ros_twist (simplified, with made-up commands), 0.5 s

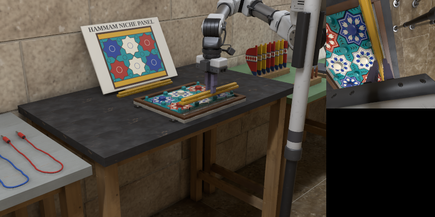R 388 313 79, 0 0 -100, -98 -17 0, 14. Base. Camera -694 1164 504, 81 -48 -34, -52 -85 -2

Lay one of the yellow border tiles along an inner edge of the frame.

twist: {linear: {x: -0.004, y: -0.004, z: -0.022}, angular: {x: 0.00, y: 0.00, z: 0.00}}
gripper: {position: 0.010}
cmd_vel: {linear: {x: 0.000, y: 0.000}, angular: {z: 0.000}}
